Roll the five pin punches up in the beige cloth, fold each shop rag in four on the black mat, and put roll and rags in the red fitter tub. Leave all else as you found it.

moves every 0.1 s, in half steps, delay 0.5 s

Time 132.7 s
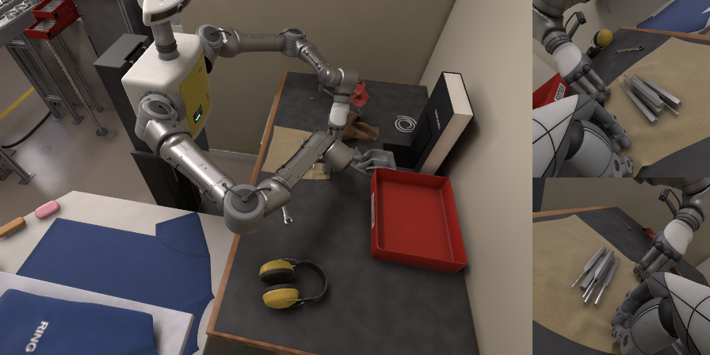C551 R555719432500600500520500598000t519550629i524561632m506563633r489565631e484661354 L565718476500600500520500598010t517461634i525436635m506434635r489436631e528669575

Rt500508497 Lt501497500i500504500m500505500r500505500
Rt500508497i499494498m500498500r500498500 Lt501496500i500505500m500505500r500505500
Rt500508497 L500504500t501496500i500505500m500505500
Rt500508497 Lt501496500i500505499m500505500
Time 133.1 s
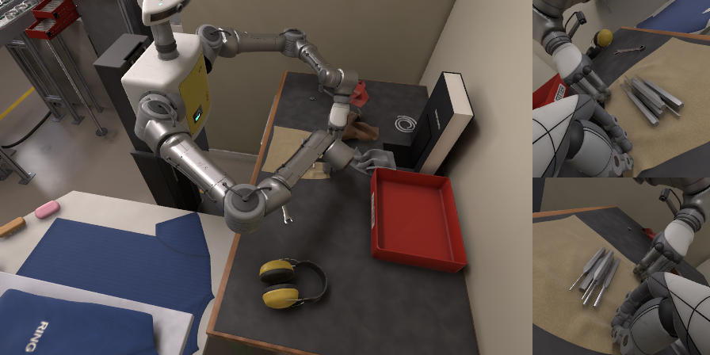C551 R556719433500600500520500598000t519549630i524559633m506561633r489562631e484661355 L565718475500600500520500598001t517458634i525441635m506439635r489442631e529669575

Rt500509497i499493498r500499500 Lt501494500m500505500
Rt500509497m500499500 Lt501492497i499505498m500503498
Rt500509496 Lt502483494i497510496m500506497
R498506501t500510496m500498500r500499500 L499506503t503475489i496515493m499508495
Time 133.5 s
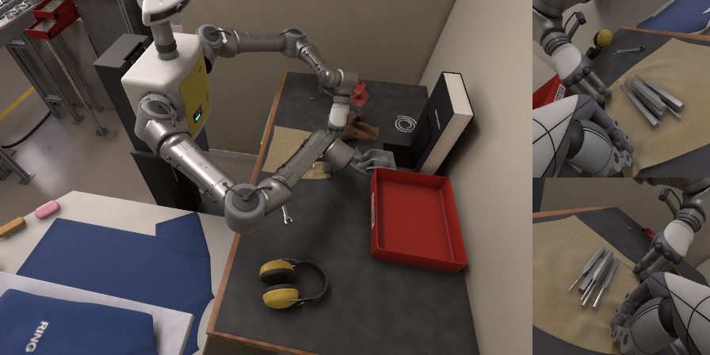C551 R556719433500600500520500598000t519549630i524559633m506559633r489560631e485661355 L565718475500600500520500598000t517456635i525445636m506444636r489449632e529669574

Rt500510496i499493498 Lt503475490i496514494m499509496
Rt500510496 Lt503476490
Rt500510496i499492498r500499500 Lt502478490i493511495
R498506501t500511496 Lt502479491
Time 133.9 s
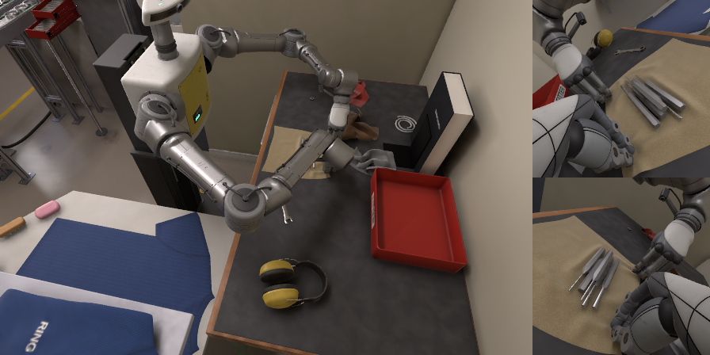C551 R556719433500600500520500598000t519549631i524559633m506559633r489559631e485661355 L565718475500600500520500598000t518454635i525447635m507445636r489449631e529669574

Rt500511495m500499499r500499500 Lt502479491
Rt500512496i498492497m500498500r500499500 Lt502478491
Rt500512495r500499500 Lt502478491
Rt500512495 L499502503t502478491i495515494
R496502500498500496500t501513495i499491497r500499500 L499498503501500497500t502478491
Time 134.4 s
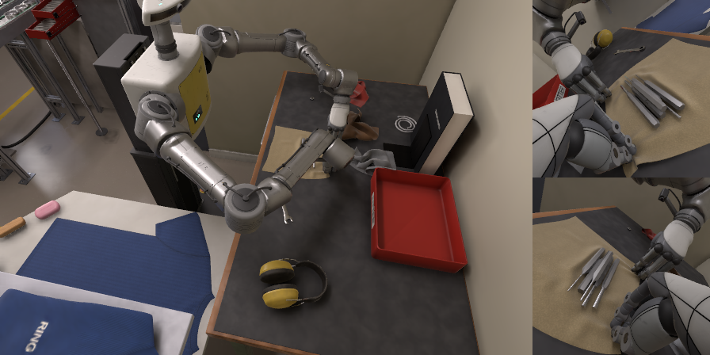C551 R556719434500600500520500598000t519549631i524558634m506558633r489558631e485661355 L565718475500600500521500598000t518452634i527447635m506446636r489449631e529669574

R494496501498500495500t501513495m500498499r500499500 L496494502499500494500t502479491
R492488502497500493500t501513495 L492488502498500492500t502479491i494514494
R493482503498500492500t501512495i498489496r500499500 L490482502498500492500t502480491
R491478504498500490500t500512494r500499500 L490480502498500490500t502480491
R490478502498500490500t500512494m500497499r500499500 L490480502498500490500t502481492i492512495
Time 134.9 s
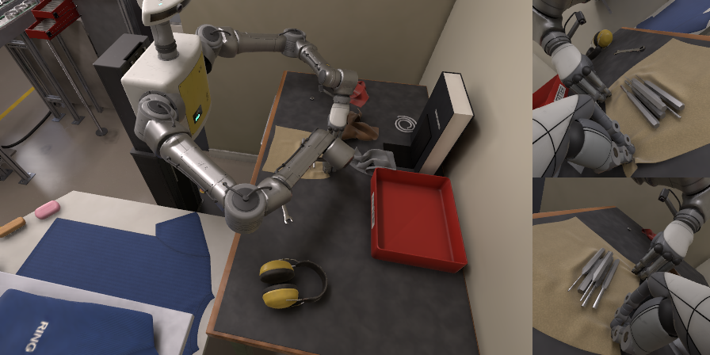C551 R556719434500600500520500598000t519549632i524558634m506557633r489557631e484661355 L565718475500600500521500598000t518451634i527446636m506446636r489449631e529669575

R492480502498500492500t501512494i498488495r500499500 L492482502498500492500t502481492
R496486500499500494500t500512495 L494490501t502482492
Rt500512495r500501500 L496496500499500498500t502481491i495516493
R498500501t501512495r500501500 Lt502480491i496517493
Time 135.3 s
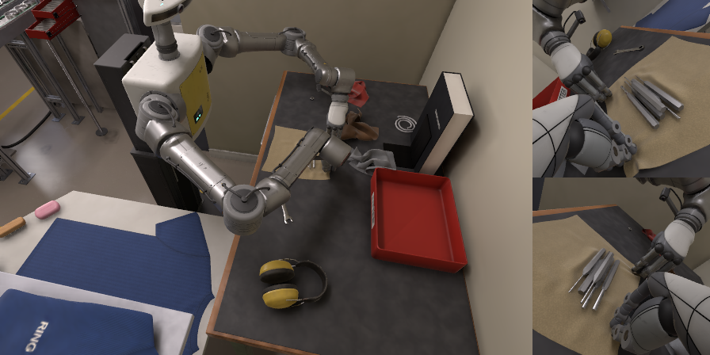C551 R555716434507600498520501598000t519551631i525560635m507557633r489555631e483659353 L564715475507600499520500598000t519449634i529447635m506452633r489449631e528668578

Rt501513494 Lt499504501i499504499m501493503r500498500
Rt501504498i499494498m499500500 Li497500499m501493502r500496500
Rt499495501i500499500m500503501 Lt499505501
Rt499495501
